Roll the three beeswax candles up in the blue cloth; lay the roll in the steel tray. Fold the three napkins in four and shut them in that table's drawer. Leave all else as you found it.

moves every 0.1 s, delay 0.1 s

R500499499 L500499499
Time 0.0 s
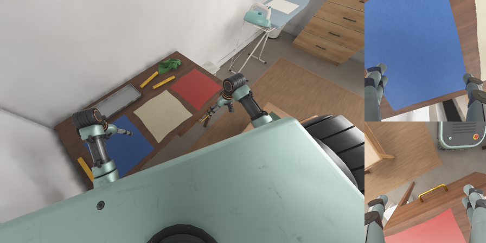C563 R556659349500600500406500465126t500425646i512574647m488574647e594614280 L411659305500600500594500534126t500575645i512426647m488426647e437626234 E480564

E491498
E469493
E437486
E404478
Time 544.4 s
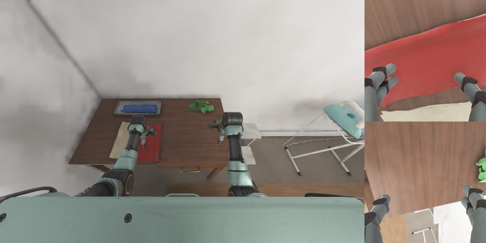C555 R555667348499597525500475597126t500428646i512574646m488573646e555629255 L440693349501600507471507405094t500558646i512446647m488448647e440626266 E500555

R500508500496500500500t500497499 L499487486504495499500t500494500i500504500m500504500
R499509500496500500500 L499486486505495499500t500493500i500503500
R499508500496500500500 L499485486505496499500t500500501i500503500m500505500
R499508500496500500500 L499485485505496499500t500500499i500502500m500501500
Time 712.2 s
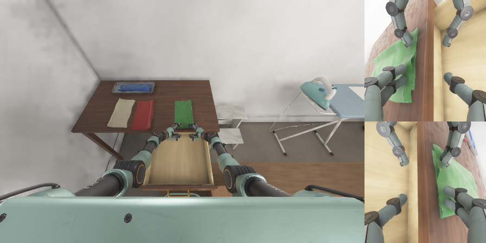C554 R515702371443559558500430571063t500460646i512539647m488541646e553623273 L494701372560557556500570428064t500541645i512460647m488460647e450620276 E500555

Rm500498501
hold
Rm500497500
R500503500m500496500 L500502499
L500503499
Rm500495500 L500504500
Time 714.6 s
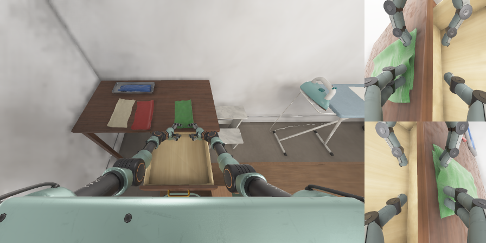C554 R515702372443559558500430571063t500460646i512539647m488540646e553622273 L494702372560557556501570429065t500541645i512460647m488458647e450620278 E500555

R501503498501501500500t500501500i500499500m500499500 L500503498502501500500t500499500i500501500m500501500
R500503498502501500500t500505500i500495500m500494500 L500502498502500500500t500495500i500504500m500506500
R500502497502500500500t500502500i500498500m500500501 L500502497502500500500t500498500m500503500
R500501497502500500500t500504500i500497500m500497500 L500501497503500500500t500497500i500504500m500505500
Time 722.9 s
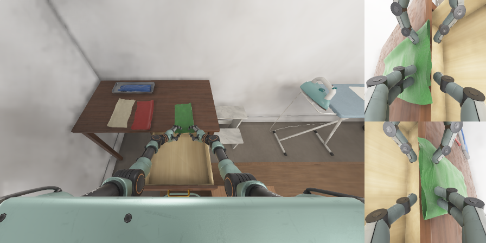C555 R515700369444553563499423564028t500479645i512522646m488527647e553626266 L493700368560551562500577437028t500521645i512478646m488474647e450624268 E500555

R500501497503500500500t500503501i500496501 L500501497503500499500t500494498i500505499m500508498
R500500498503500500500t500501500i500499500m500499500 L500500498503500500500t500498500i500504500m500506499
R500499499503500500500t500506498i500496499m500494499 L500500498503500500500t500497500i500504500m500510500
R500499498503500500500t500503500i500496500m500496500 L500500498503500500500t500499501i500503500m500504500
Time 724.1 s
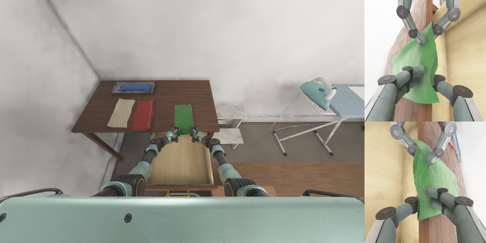C554 R515699367444547568499418557004t500491645i512508646m488517647e553627262 L494698367560545566500583444003t500508646i512492647m488483648e451625265 E500555

R499502499t500504500i500496500 Lt500494499i500506499
Rt500505500i500495500m500499500 Lt500494499i500507499
Rt500505500i500494500
R499502500t500506500m500499500 Lt500492496i500507497m500508497
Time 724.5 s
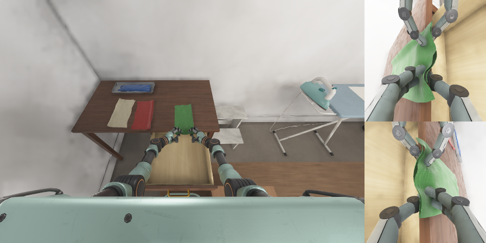C554 R515699367444547568499417556002t500494646i512507648m488518647e553627262 L494698366560545566500582443001t500506647i512493648m488482648e451626265 E500555

Rt500505498i500494498m500496499 Lt500485492i500512494m500514495
Rt500512494i500489495m500490497 Lt500480489i500516492m500517494
Rt500518490i500484492m500485495
R500503500t500518490i500483492m500485495
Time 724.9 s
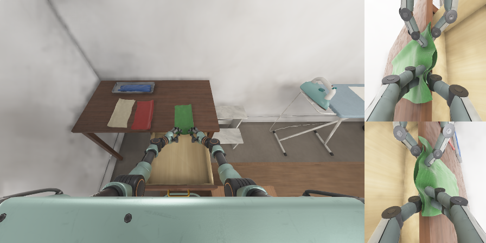C554 R515699367444547568499417556000t500496646i512507648m488516647e553627262 L494698367560545566500583444000t500504646i512493648m488484647e451626265 E500555

hold
hold
R500503498 L500503499
R500502497 L500502498
R500502497 L500502497
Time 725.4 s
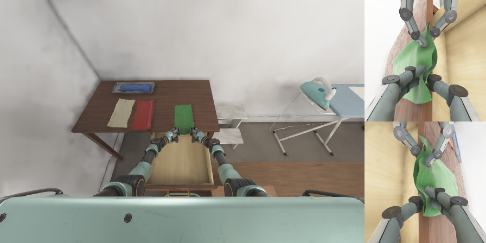C554 R515698367444547568499417556000t500496646i512506648m488515647e553627261 L494698367560545566500583444000t500504646i512493648m488484647e451626264 E500555

R500501496 L500500496
R500498496 L499498496
R500495496 L499495496
R499491497 L499491497
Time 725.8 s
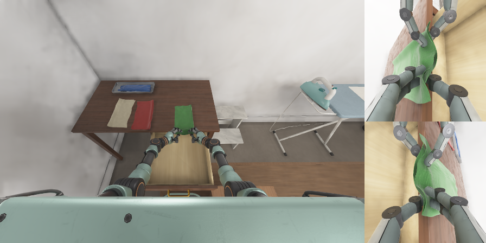C555 R515696365444547568499418557000t500496646i512507648m488511646e552628258 L494696365560545566500582443000t500503646i512493648m488491645e451627261 E500555

R499488497 L499488497
R498485497501499501500 L498486497501501499500
R498485497501497502500 L498486497
R497483497501497503500 L497484497502502498500
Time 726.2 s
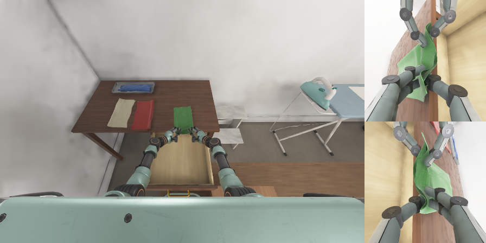C554 R514690364442546567499417556000t500496646i512507648m488511646e552629254 L493690364561545566500583444000t500503646i512493648m488491645e451628256 E500555

R497482496501497503500 L497482496502502498500
R497482495502497502500 L496481496
R497481496502497502500 L496482495501502499500
R496482496501497502500 L496482496
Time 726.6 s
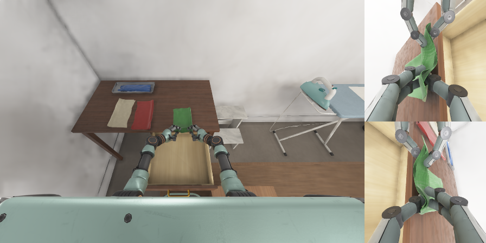C554 R513682363437543565500416554000t500496646i512506648m488511646e552630250 L492682362563542565500584445000t500503646i512493648m488491645e450629251 E500555

R496483496501498502500 L496483496501501499500
R497486497501498502500 L497485497501501498500
R498489497 L498489497501501499500
R499494498 L499494498
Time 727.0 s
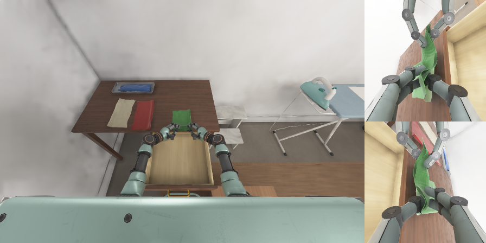C554 R511675361435541564500416554000t500496646i512506648m488511646e552630248 L490675361565540564500584446000t500503646i512493648m488491645e450630247 E500555

hold
hold
hold
R500496496500499501500 L499496497501501499500
R499490493 L499491493
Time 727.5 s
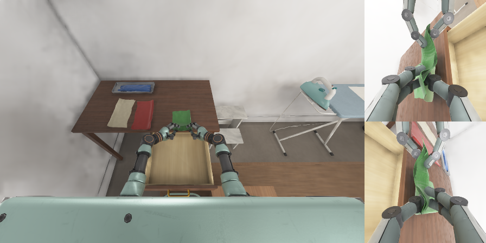C554 R511674361434541564500416554000t500496646i512506648m488511646e552630247 L490674361565540564501585447000t500503646i512493648m488491645e449630247 E500555

R499487490 L499488490
R499486489501499500500 L499486489500501500500
R499484489501499501500 L499484489500501499500
R499483489500499501500 L499483489500501499500
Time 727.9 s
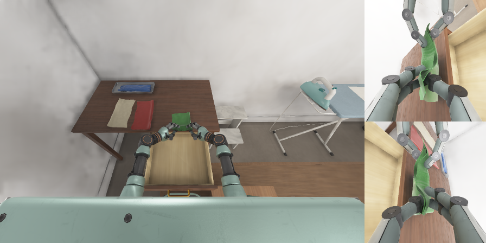C554 R511667357433540563500415553000t500496646i512506648m488511646e551630242 L490667357567539563501585447000t500503646i512493648m488491645e450630242 E500555

R498483488500498501500 L499483489500502499500
R498483488 L499483488
R499482487501499501500 L498483487500501499500
R499483486500499501500 L498483487501501499500
